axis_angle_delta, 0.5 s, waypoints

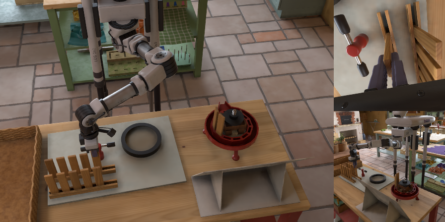R 736 -182 161, 0 0 -100, 100 3 0, 9. Base. Camera 1698 -50 1439, -66 11 -74, 16 99 0

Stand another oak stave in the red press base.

position: -0.6 8.7 8.1; rotation: 0.03 -0.02 -1.00 4.1; gripper: 0.0
base: 0.0 0.0 0.0
